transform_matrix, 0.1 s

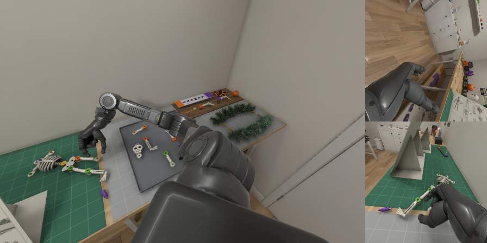R 475 -262 83, -29 38 -88, 81 59 -2, 24, tips 15 19 124, 15 74 126, 6 43 74, -10 41 65, -22 40 59. L 404 609 102, 100 0 -6, 3 -82 57, 96, tips 15 12 123, 21 -106 124, 4 -106 125, -13 -107 122, -28 -104 102. Base. Head -69 41. Camera 32 -78 554, 25 -70 -66, -93 -36 2
right matrix: -0.509 0.809 -0.294 0.475 0.715 0.588 0.379 -0.262 0.479 -0.017 -0.878 0.083; gripper: 0.024; thumb: 0.015 0.019 0.124; index: 0.015 0.074 0.126; middle: 0.006 0.043 0.074; ring: -0.010 0.041 0.065; little: -0.022 0.040 0.059
left matrix: 0.046 0.033 0.998 0.404 0.568 -0.823 0.001 0.609 0.822 0.567 -0.057 0.102; gripper: 0.096; thumb: 0.015 0.012 0.123; index: 0.021 -0.106 0.124; middle: 0.004 -0.106 0.125; ring: -0.013 -0.107 0.122; little: -0.028 -0.104 0.102
base: 0.000 0.000 0.000
head: -1.207 0.718

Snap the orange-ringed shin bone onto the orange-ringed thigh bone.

right matrix: -0.364 0.906 -0.216 0.468 0.799 0.423 0.427 -0.280 0.479 -0.017 -0.878 0.083; thumb: 0.015 0.020 0.124; middle: 0.007 0.044 0.074; ring: -0.010 0.040 0.065; little: -0.021 0.039 0.060
left matrix: 0.046 0.033 0.998 0.404 0.567 -0.824 0.001 0.609 0.822 0.566 -0.057 0.102
